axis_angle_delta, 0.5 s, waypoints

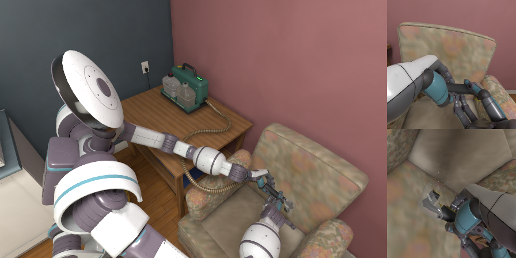R 885 -269 734, 88 47 -6, -19 23 -95, 31, tips 21 30 153, 29 83 154, 5 80 154. L 863 -219 759, 33 -59 -74, -91 -42 -8, 25, tips 21 -32 153, 29 -79 154, 5 -75 154. Base. Camera 198 -586 1797, 32 66 -68, 90 -43 0

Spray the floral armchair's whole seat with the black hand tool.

right position: 1.3 -5.4 -0.6; rotation: -0.96 -0.29 -0.05 5.5; gripper: 1.7; thumb: 0.0 3.6 -1.2; index: 0.0 -2.4 -0.8; middle: 0.0 -0.4 -0.2
left position: 1.4 -5.1 -0.7; rotation: -0.96 -0.27 -0.03 5.1; gripper: 1.1; thumb: 0.6 -3.5 -1.2; index: 0.0 2.3 -0.9; middle: 0.1 0.9 -0.4
base: 0.0 0.1 0.0
